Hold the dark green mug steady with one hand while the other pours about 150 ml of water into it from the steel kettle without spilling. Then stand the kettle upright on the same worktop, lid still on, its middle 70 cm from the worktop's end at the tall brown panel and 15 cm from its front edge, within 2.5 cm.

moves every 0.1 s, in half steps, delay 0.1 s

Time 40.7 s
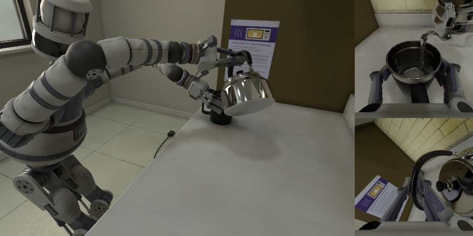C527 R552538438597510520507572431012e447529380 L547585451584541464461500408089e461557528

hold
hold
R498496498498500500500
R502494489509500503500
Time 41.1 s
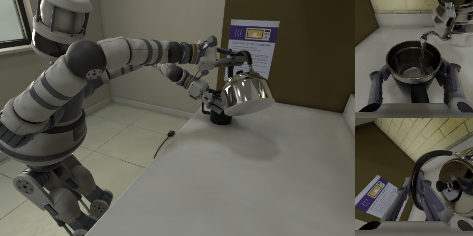C527 R552538438597510520507572431012e447529379 L547585451584541464461500408089e461557528

R506494477523500506500
R509494468530500509500
R507496468532500511500e508516462
R507496468532500511500e508518464
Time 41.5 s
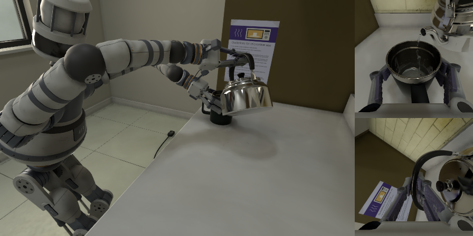C527 R553537433597512523502585448012e448531374 L546585451584541464461500408089e461557528

R507498468532502509500e506518466
R504498479519500505500e502510479
R501496492e499500494
Re498496502
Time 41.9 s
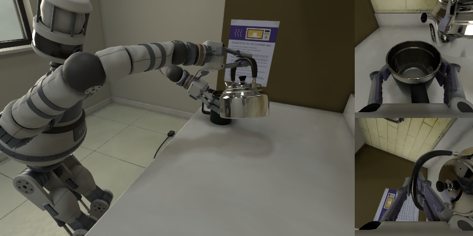C527 R555537428596513525498593462012e449533369 L546585451584541464461500408089e461557528

hold
hold
hold
hold
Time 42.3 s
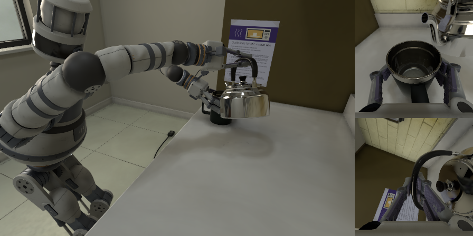C527 R555537428596513525498593462012e449533369 L546585451584541464461500408089e461557528

hold
hold
hold
hold
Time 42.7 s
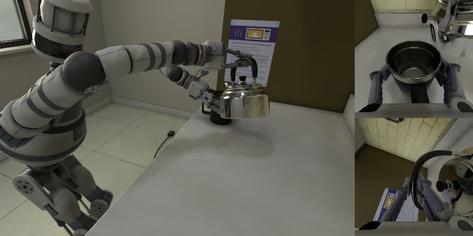C527 R555537428596513525498593462012e449533369 L546585451584541464461500408089e461557528

hold
hold
hold
hold
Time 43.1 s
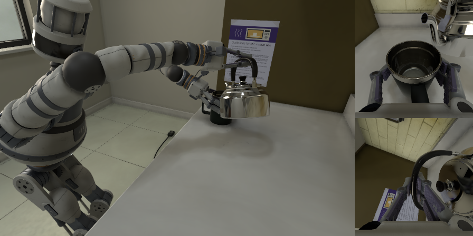C527 R555537428596513525498593462012e449533369 L546585451584541464461500408089e461557528

hold
hold
hold
hold
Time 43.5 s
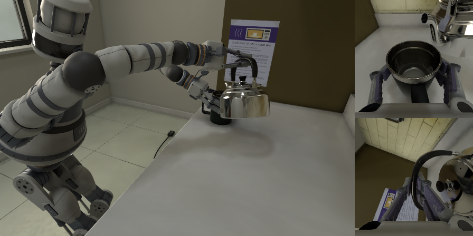C527 R555537428596513525498593462012e449533369 L546585451584541464461500408089e461557528

hold
hold
hold
hold
